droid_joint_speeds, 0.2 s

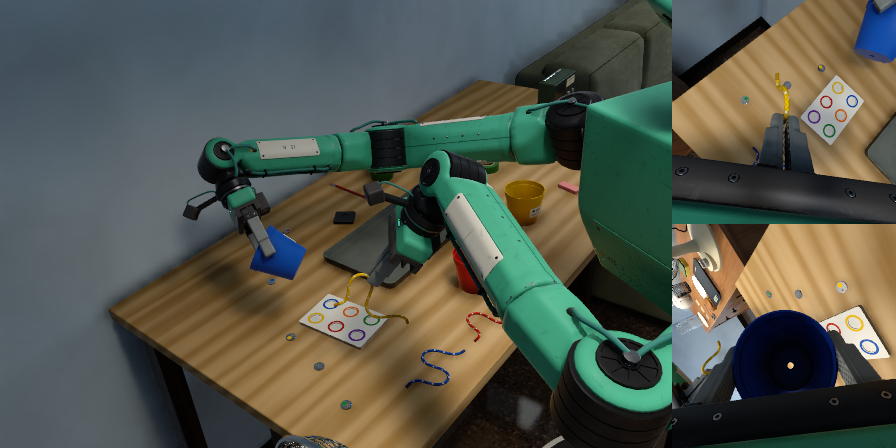R joints 69 51 -50 65 -63 102 19, 658 -375 1023, -14 73 -67, -7 -68 -73, 85. L joints 93 7 -80 106 -117 84 74, 535 -153 1076, 49 -31 -82, -43 -90 8, 4. Torso joints 606. Base. Camera 833 599 1680, -26 -81 -53, -92 37 -11

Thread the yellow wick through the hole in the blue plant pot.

[-0.26, -0.07, 0.20, 0.06, 0.60, 0.13, -0.12, 0.27, 0.17, 0.01, -0.09, 0.31, -0.46, 0.06, 0.17, 0.96, 0.000, 0.000, 0.000, 0.00]
